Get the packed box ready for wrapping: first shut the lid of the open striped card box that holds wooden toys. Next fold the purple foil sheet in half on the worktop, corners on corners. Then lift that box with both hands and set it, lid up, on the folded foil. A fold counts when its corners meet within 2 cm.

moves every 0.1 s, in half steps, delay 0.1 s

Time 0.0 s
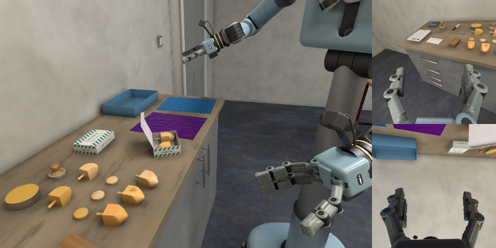C525 R496540496410543502496498400104e582511566 L534570321409535476483522596104e656555369

hold
R500494500e500494500 L500494500
R500480500e500482500 L500480500e500482500
R500464500e497464501 L500464500e500466500
R502452501e491446504 L500452500e500458500
R502446501e486436506 L502446501e501456498
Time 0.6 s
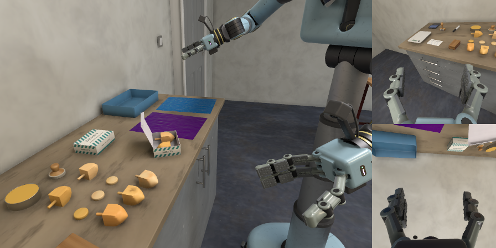C525 R496535496410543502496498400104e582507566 L534565321409535476483522596104e656551369

R500452500e494448503 L502452501e501456498
R500460500e505464498 L500460500e500458500
R502470501e520484492 L500470500e499458502
Re517496493
hold
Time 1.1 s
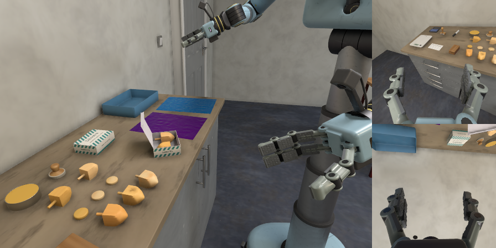C525 R496524496410543502496498400104e582495567 L534554321409535476483522596104e656540369

R500500500
hold
hold
R487514486491508495491
R472530472481516488481
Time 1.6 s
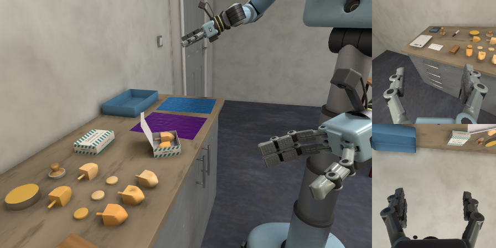C525 R496524496410543503496497400104e583495566 L534554321409535476483522596104e656539370

R463540458476520485500
R461540455474522484478 L499500497
R462542455474522484500
R463542458474522484491
R463542458474522484500
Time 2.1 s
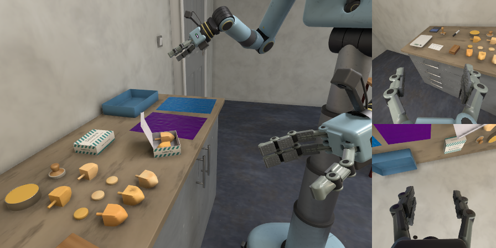C525 R486535486418556509475478406074e588528535 L534554321410535476483522596104e656539370

R463540458474522484487
R461540457474522484500
R463540458474522484487
R463538458474522484500
R464538461474522484487
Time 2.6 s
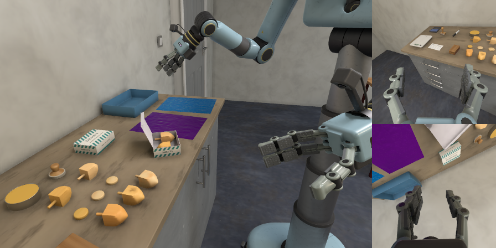C525 R475546475429570510452463421047e579535510 L534554321410535476483522596104e656539370

R462538460473522486500
R462540460475520487487
R463538458476520485500
R463538458474522484487
R463538458474522484500
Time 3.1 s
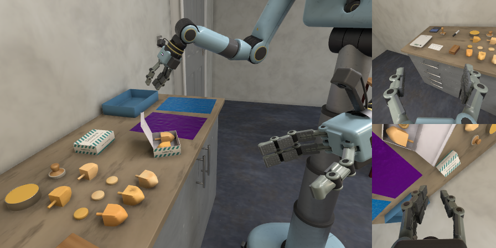C525 R465557463441581505433455442026e568533496 L534554321409535476483522596104e656539370

R464538461474522484488
R464538461474522484500
R462538460473522486488
R462538460473522486500
R464536461476522485500
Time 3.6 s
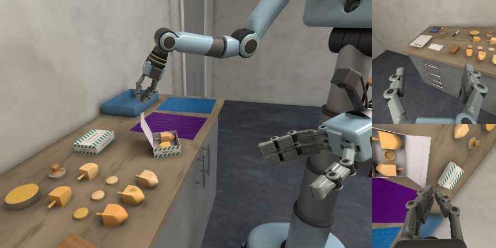C525 R454568452454589496417455468000e555525486 L534554321409535476483522596104e656539370

R475524474482516491500
hold
hold
hold
hold
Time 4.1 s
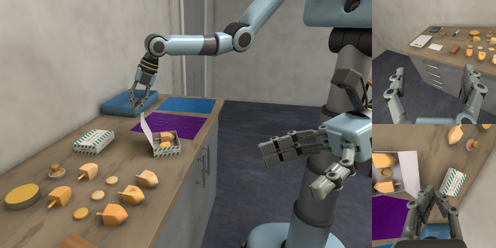C525 R450572447459590491412457480000e548519482 L534554321409535476483522596104e656539369

hold
R497500501
hold
hold
hold
R489530499
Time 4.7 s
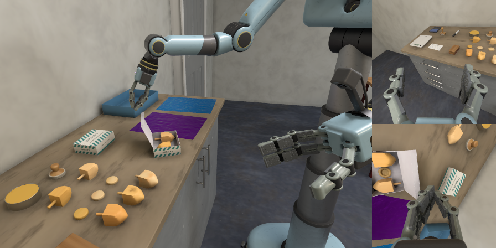C525 R450572448458590491412457480000e548519482 L534554321409535476483522596104e656539369

R482558500
R496560500
R516540504
R545522508500500500500
R570510514
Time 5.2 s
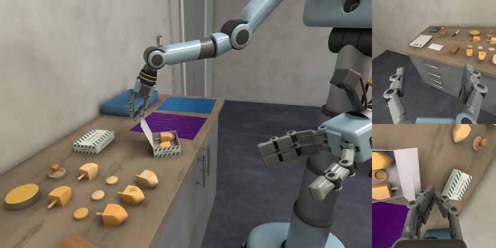C525 R449583448458590491412457480000e546517480 L533554321410535476483522596104e656539369

R582518516
R580530515
R572544513
R562542512
R553552510
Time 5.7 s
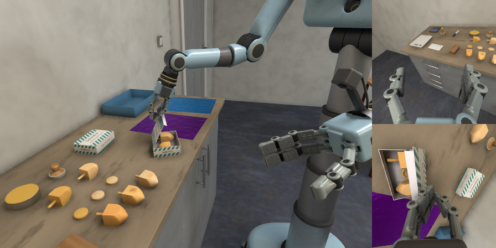C525 R467587451459591491412457480000e564530488 L534554321409535476483522596104e657539369

R539560507
R525560504
R514552503
R508536502
R504522500
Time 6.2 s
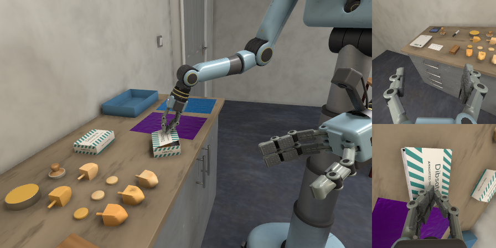C525 R476601453459591491412458480000e571534490 L534554321409535476483522596104e656539369

R503510499
hold
hold
R520504492
R538504484
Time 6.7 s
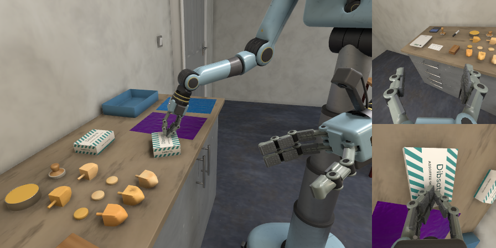C525 R477604453458590491412457480000e571534489 L534554321409535476483522596104e656539369

R550506479
R549506480
R548506482
R546506486501502498500
R547506488
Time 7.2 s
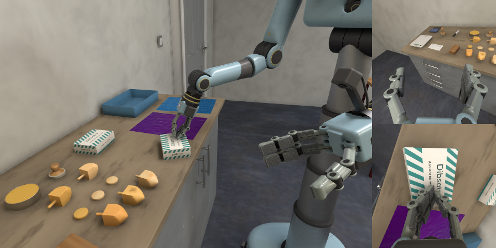C525 R487604448458590491412457480000e581537488 L534554321409535476483522596104e656539369

R546506490
R546506490
R542506493
R528506494
R513506498
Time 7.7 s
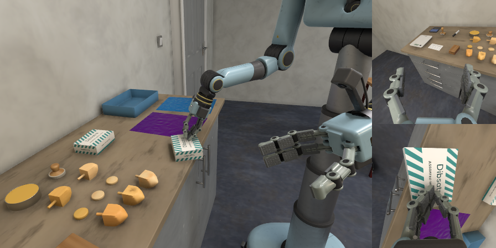C525 R498604445458590491412457481000e592539486 L534554321409535476483522596104e656539369

hold
R504506502
R504500502
R504476502
R504448502500500500510
R506440510499502502507
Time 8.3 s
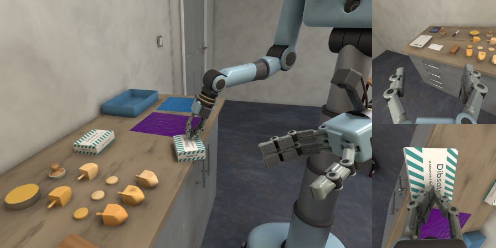C525 R500602445459591491411458481000e593540486 L534554321409535476483522596104e656539369

R513452523500506504524
R524474544502516510500
R534492561502524517537
R542506571501528519500
R545510578501530521533
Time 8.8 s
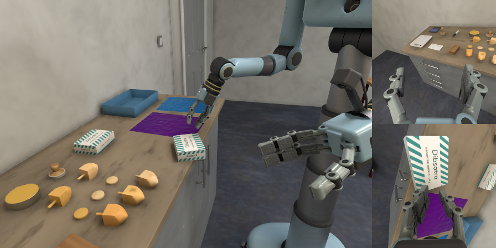C525 R504592453451587496413451490029e603541492 L534554321409535476483522596104e656539369

R545512578501530521500
R545512578502530522529
R545512578502530522500
R544514575501528519524
R537524562501524516500
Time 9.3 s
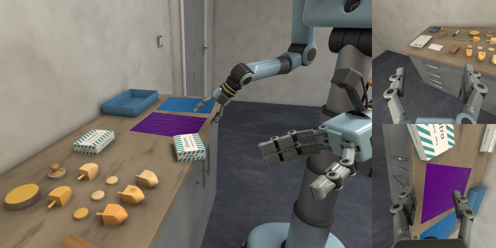C525 R516595474437577512424436513080e622538503 L534554321409535476483522596104e656539369

R525536547502518513500
R508552527
R498562512501504503500
R492568507500502500500
R493564505
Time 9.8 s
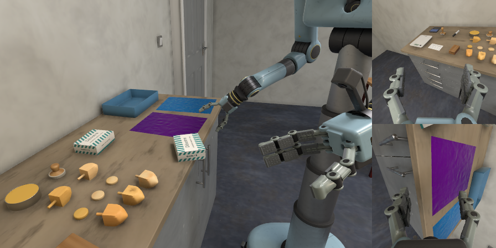C525 R521606485432570522433429522092e626537506 L534554321409535476483522596104e656539369

R496540503
R500514500
hold
hold
hold
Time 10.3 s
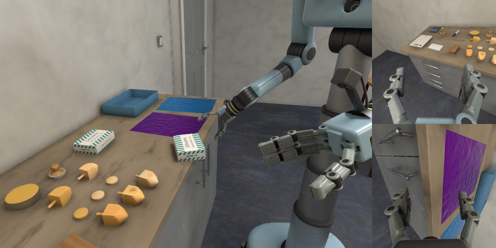C525 R520615485433571522433429522092e621538505 L534554321409535476483522596104e656539369

hold
R489524503500504500500
R481546506500508500500
R484544505500508500500
R496530503
R512518499500500500500
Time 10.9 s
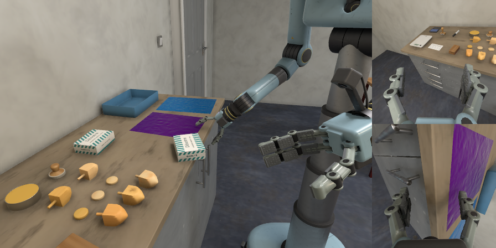C525 R517622486433570525434429524092e615539502 L534554321409535476483522596104e656539369

R526510498500496500500
R536506496
R540504496499496497500
R542504497499496497500
R542504497499496497500
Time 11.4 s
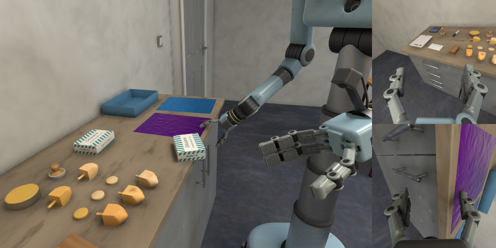C525 R523625485433570523434429523093e619539502 L534554321409535476483522596104e656539369

R539504495
R531502496500498500484
R518496500502498505500
R504488502503500511469
R495482502505500516500
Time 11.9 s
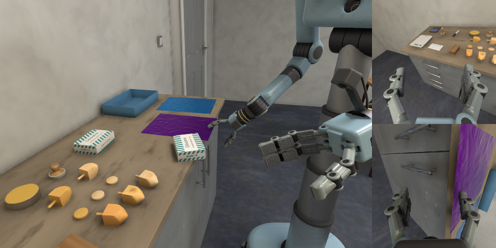C525 R531624485431569522435427521092e627537502 L534554321409535476483522596104e656539369

R492482503508500520460
R489484503507500522460
R487484502507500522460
R489486503507500522470
R491484504506500519467
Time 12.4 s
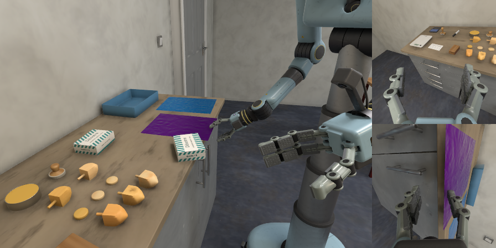C525 R529620485420554526449416517048e627537500 L534554321409535476483522596104e656539369

R492484503505500516500
R492484503505500516481
R492486503505500516500
R494488503504500513500
R497490501503500508500
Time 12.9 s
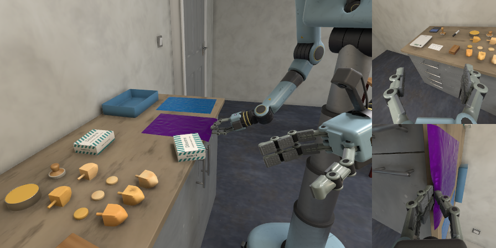C525 R527616486412539528463408512002e626538498 L534554321409535476483522596104e656539369

R497490501502500505500
R497492501
R497492501
hold
R502498501502500501500
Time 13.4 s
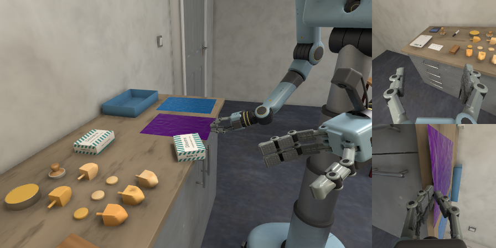C525 R526614486411535529467406511002e625538498 L534554321409535476483522596104e656539369

hold
hold
R500500500
hold
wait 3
R499490502498500495500
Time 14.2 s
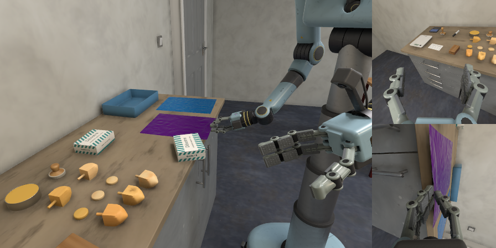C525 R526614486411534529467406510002e625538498 L534554321409535476483522596104e656539369

R497480501495500488500
R497474501494500486500
R497474501496500487500
R495474502496500487500
R495474502496500487500
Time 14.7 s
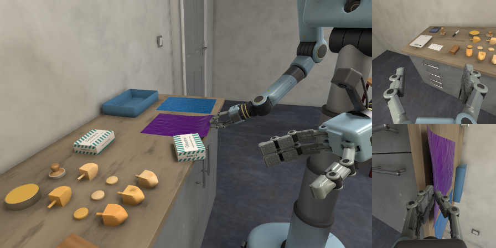C525 R525608487415545528457411514002e630536501 L534554321409535476483522596104e656539369

R493472501496500487500
R495472502496500487500
R494470503496500487500
R491468504495500484500
R488466505493500478500
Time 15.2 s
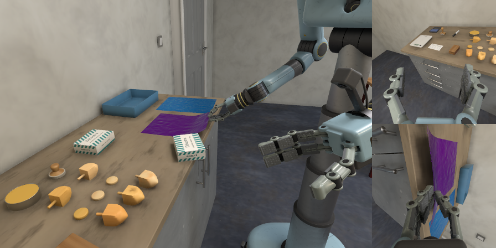C525 R524601487422557525446418518002e632535505 L534554321409535476483522596104e656539369

R487464504492500476500
R487462504491500475500
R485460503492502473500
R482456504492502473500
R478454507492500473500
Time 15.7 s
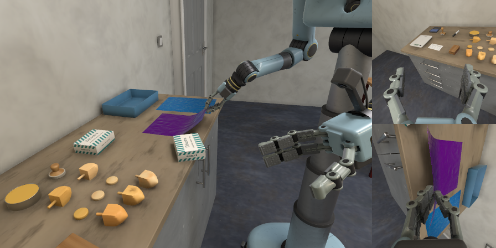C525 R520591488437575520429434523002e626535513 L534554321409535476483522596104e656539369

R475452509492500471500
R471448512491502470500
R467446512491502470500
R468448513491502470500
R479466509494502481500
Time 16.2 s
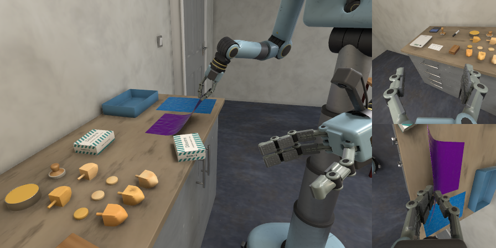C525 R514577490459590513414457527002e605534527 L534554321409535476483522596104e656539369

R493486505
hold
hold
hold
R497500501
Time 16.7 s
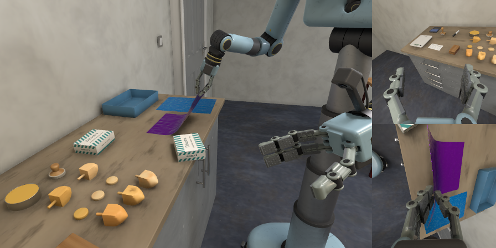C525 R512574491464592512412462529002e596531532 L534554321409535476483522596104e656539369

hold
hold
hold
hold
hold
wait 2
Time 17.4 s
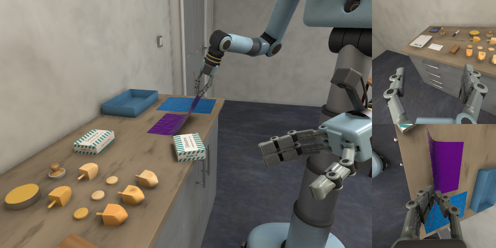C525 R512575491464592512412462529002e596531531 L534554321409535476483522596104e656539369

R487500504495500484500
R470500509491500470500
R461498514488500462500
R461498514487500464500
R464496513487500464500
